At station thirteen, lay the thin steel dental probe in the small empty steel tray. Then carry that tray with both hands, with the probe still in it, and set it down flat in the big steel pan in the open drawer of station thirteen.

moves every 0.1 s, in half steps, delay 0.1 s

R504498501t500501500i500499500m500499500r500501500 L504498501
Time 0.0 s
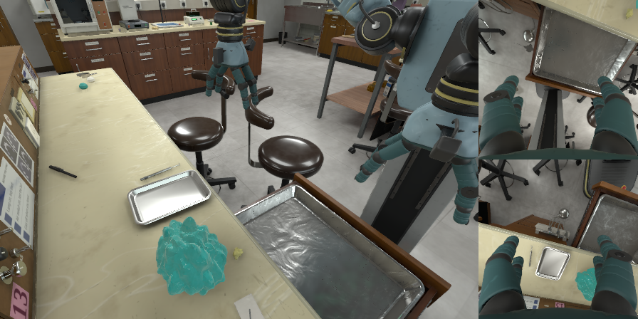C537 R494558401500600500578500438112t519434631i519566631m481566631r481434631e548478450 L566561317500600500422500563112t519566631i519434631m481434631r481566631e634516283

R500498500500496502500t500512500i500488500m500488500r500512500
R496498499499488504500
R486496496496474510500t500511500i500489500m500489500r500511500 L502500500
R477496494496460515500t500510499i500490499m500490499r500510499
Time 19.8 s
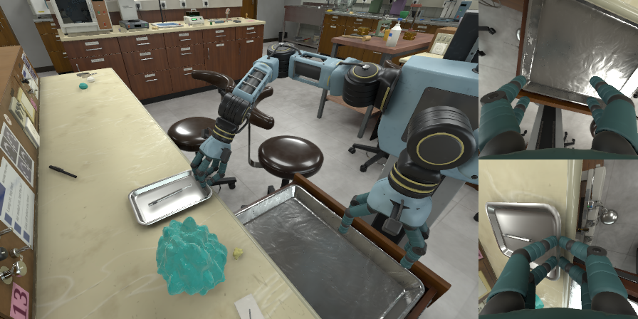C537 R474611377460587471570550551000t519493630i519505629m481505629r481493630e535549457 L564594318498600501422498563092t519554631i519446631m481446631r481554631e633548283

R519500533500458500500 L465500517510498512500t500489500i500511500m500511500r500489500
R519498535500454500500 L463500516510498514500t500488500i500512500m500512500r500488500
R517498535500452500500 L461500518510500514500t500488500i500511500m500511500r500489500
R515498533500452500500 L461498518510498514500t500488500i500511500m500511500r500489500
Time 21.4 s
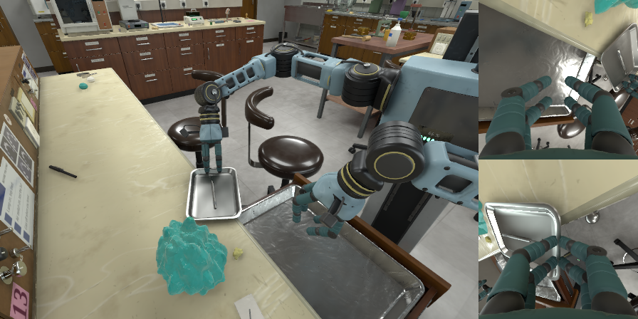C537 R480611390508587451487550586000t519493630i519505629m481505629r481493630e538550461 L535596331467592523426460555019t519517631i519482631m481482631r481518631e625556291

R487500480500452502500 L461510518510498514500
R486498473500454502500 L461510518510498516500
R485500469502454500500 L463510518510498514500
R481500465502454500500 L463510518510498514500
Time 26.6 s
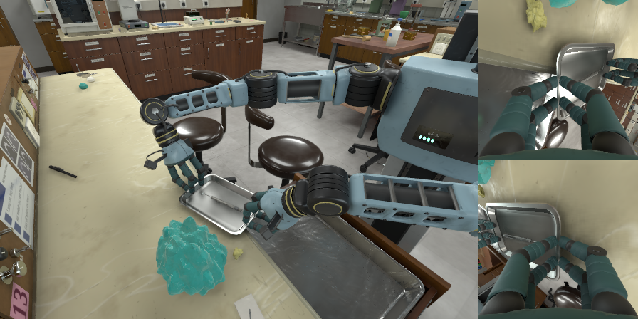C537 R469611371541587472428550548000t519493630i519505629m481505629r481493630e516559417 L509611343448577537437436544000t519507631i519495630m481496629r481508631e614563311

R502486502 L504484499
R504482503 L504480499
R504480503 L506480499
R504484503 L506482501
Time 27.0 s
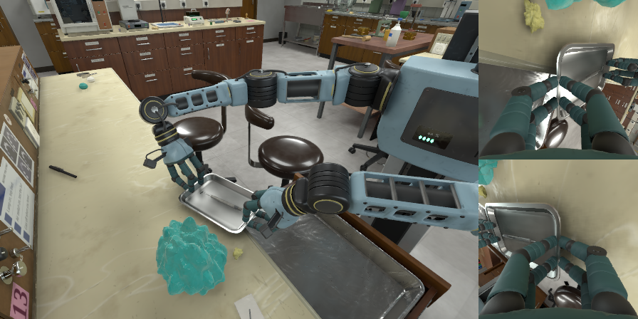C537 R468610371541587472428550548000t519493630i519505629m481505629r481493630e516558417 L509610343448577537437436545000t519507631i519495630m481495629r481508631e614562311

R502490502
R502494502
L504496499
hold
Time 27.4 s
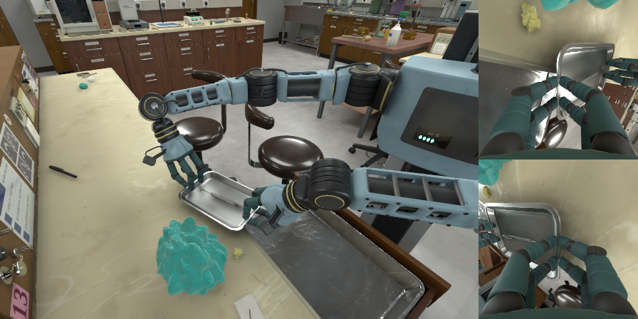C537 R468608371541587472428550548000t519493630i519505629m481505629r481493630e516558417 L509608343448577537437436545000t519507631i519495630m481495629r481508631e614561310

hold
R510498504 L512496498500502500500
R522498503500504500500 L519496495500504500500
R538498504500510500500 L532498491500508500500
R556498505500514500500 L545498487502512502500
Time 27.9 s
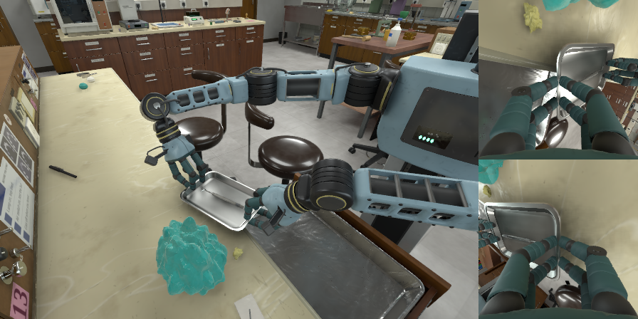C537 R470608371541587471429550549000t519493630i519505629m481505629r481493630e517558420 L510608343448577537438436546000t519507631i519495630m481495629r481508631e614561309

R574496506500516500500 L560498481502516502500
R590496506500520500500 L570498479502518500500
R602498506500522500500 L577498476500520500500
R609500505500524500500 L581500474500522500500
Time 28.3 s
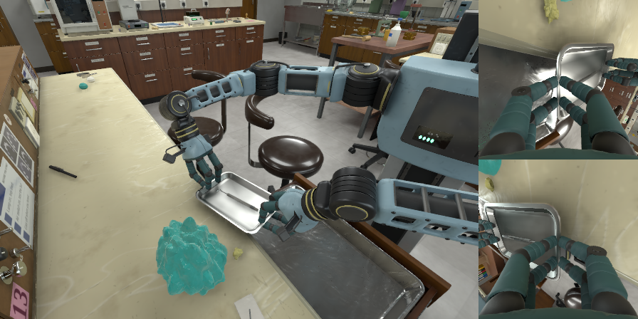C537 R482608371538587468434549556000t519493630i519505629m481505629r481493630e521557435 L520608340451577542443436551000t519507631i519495630m481495629r481508631e620562299

R611506502500522500500 L584504471502522500500
R608512493498520498500 L584512467502520500500
R602520482498516498500 L583520461502516498500
R594528470498512498500 L580528454500512498500
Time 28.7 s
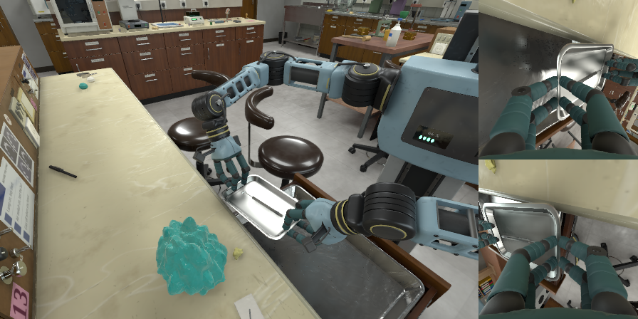C537 R501610371533587464441549564000t519493630i519505629m481505629r481493630e529553450 L534609335456576548449436557000t519507631i519495630m481495629r481508631e630564287

R584536459 L575536449m500532476
R577540451 L574542445
R573544447 L572544445
R571544447 L572544443
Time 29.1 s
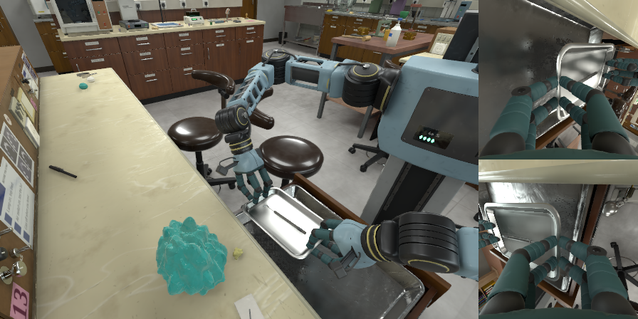C537 R515616364532587462443550566000t519493630i519505629m481505629r481493630e530552452 L546616326459577549451436559000t519507631i519495630m481495629r481508631e641567279

R567544450t500522487i500467474m500467474 L567544448
R560542455 L560544453
R548540465 L548542463
R536536475 L537538473
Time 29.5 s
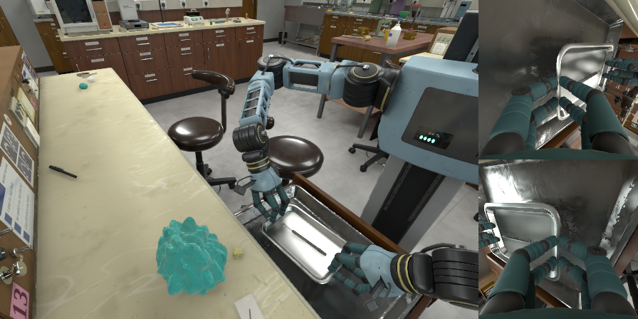C537 R525624355533587462444550566000t519493630i519505629m481505629r481493630e527555448 L557624318459577549451436559000t519507631i519495630m481495629r481508631e653571274

R522532487 L523532483
R511526494 L511526492
R504522499 L505520497
R502516500 L502514498
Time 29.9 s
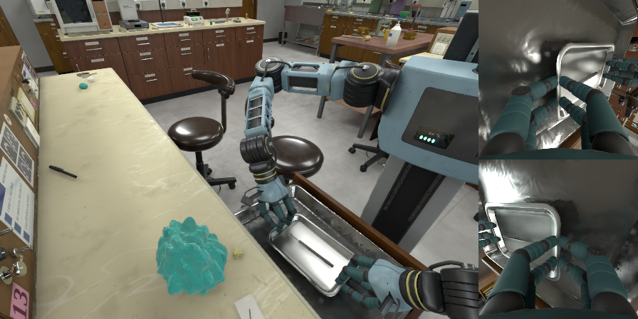C537 R529630352533587462444550566000t519493630i519505629m481505629r481493630e525558445 L561630315459577549451436559000t519507631i519495630m481495629r481508631e657574274

R502510502 L502508500
L502504500
hold
hold
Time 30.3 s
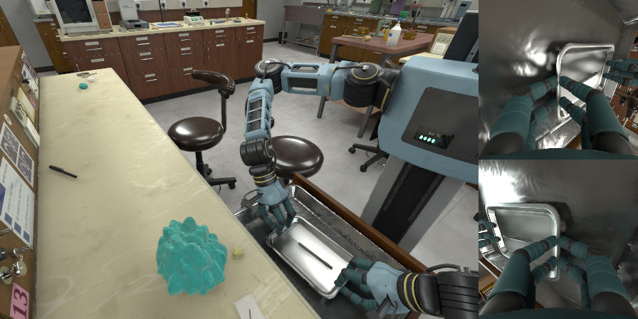C537 R529632352533587462444550566000t519493630i519505629m481505629r481493630e525558444 L560632315459577549451436559000t519507631i519495630m481495629r481508631e657575274

hold
Rt500517491i500474482m500474482r500530480 Lt500479488i500527482m500525484r500470480
Rt500506497i500490495m500490495r500511494 Lt500492497i500510495m500509496r500489495
Rt500499500i500501500m500501500r500499500 Lt500501500i500499500m500499500r500501500
R502500500t500497500i500503500m500503500r500497500 Lt500503500i500497500m500497500r500503500
Rt500496500i500505500m500505500r500496500 Lt500505500i500495500m500495500r500505500
Rt500484499i500520501m500519501r500484499 Lt500517499i500481500m500482500r500517499
Rt500483500i500524502m500524502r500484500 Lt500517499i500477500m500477500
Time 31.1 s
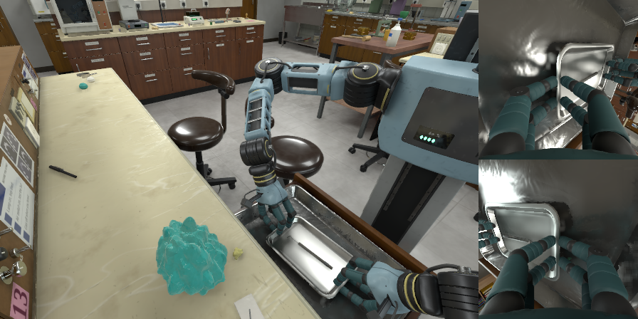C537 R529632353532587462444550566001t519489631i519507628m481506629r481489631e525558444 L560631315459577549451436559002t519511631i519493630m481493630r481511631e657575274

Rt500488500i500527502m500526502r500488500 Lt500511500i500475501m500475501r500511500
Rt500496500i500526502m500525502r500495500 Lt500503500i500476501m500477501
Ri500525503m500525503 Li500478501m500478502
Ri500525503m500524503 Li500478502m500478503
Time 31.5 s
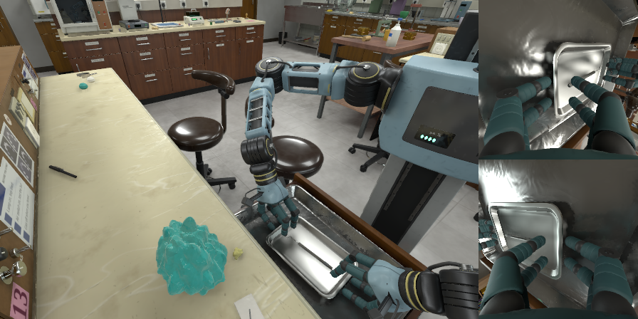C537 R529631352532586461443550565029t519474631i519519627m481518627r481475631e525558444 L560630315459576549452436559029t519526631i519481628m481481628r481525631e657574274

Ri500525504m500524504 Li500478503m500478503
R499510504i500525504m500525504 L503510496i500478504m500477504
R497508504i500526504m500525504 L503508496i500477504m500476504
R497506506i500527504m500526504 L505506495i500477504m500476504
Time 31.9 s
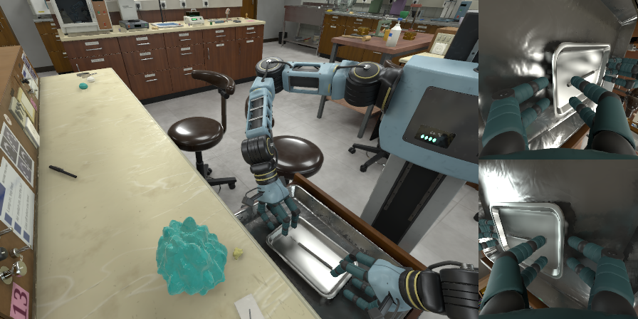C537 R529630352532587461443550565032t519474631i519522628m481521628r481474631e525558444 L560630315459576549452436559032t519526631i519478627m481479628r481525631e657574274

R495504505m500526504 L505504493i500477504m500476504
R495498507i500526503m500525503 L508500491m500476503
R495488507 L508490491i500479503m500477503
R495476507 L508478491i500480503
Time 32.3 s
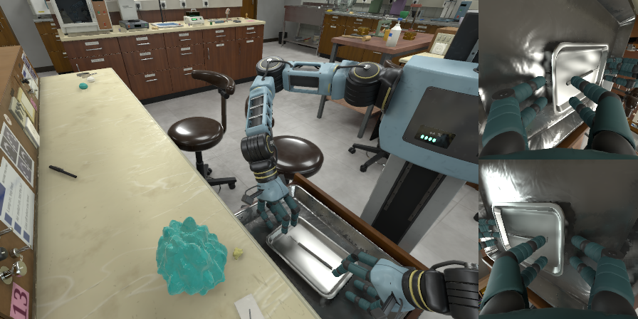C537 R529628353532587462443550566038t519474631i519528631m481528631r481474631e525558445 L561628315459577549451436559037t519526631i519473630m481474631r481525631e658574274

R497460506t500500501i500517501m500516501 L505460495i500483502m500482501
R499446504i500509500m500508500 L505446497i500489501m500488500
R504430503i500489500m500489500 L504432501i500503500m500503500
R504426503i500481499m500481499 L504426501i500515498m500516499
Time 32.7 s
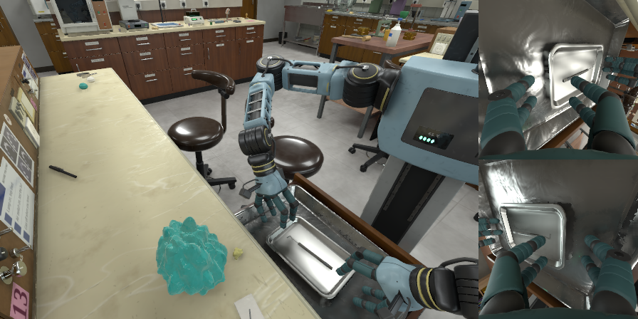C537 R528623354532587462444550566057t519474631i519547633m481546633r481474631e527556447 L562623313459577549451436559054t519526631i519456633m481455633r481525631e659571272

R504430501i500481498m500482498 L504430501i500517498m500518499
R502440500i500487498m500488498 L502440500i500513498m500514498
R502454500 L502454500
R502468500 L502468500i500504499
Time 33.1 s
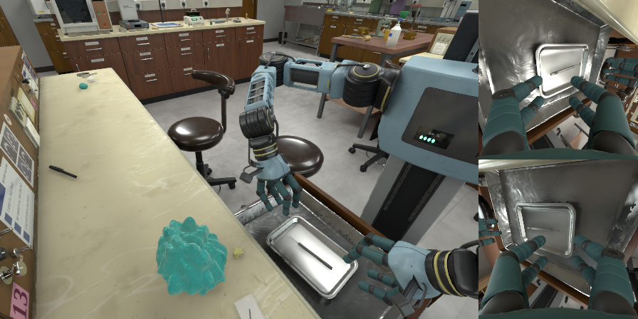C537 R528611354532587462444550566039t519474631i519529632m481528631r481474631e528554449 L562610313459577549451436559039t519526631i519471632m481471632r481525631e660566271

R502482500
L502492500m500501500
hold
hold
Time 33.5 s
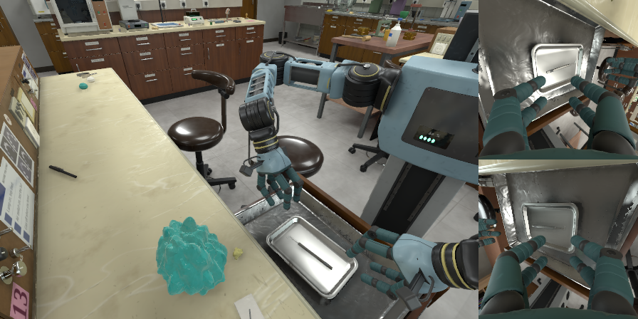C537 R528607354532587462444550566036t519474631i519526631m481526631r481474631e528553449 L562606313459577549451436559036t519526631i519474631m481474631r481525631e659564271

hold
hold
hold
hold
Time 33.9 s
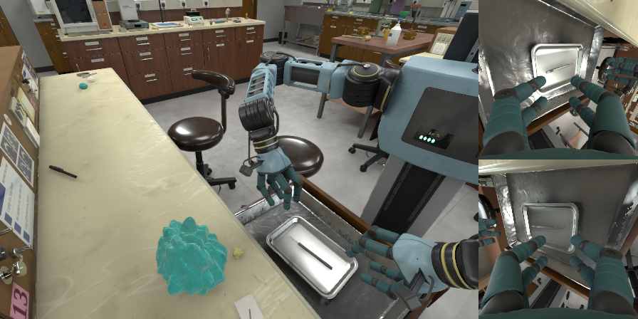C537 R528607354532587462444550566036t519474631i519526631m481526631r481474631e528553449 L562606313459577549451436559035t519526631i519474631m481475631r481525631e659564271

hold
hold
hold
hold
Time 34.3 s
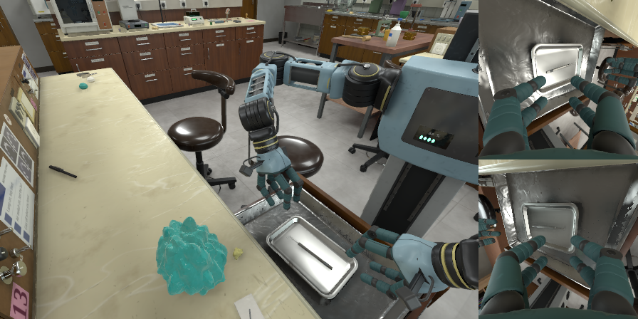C537 R528607354532587462444550566036t519474631i519526631m481526631r481474631e528553449 L562606313459577549451436559035t519526631i519474631m481475631r481525631e659564271

done
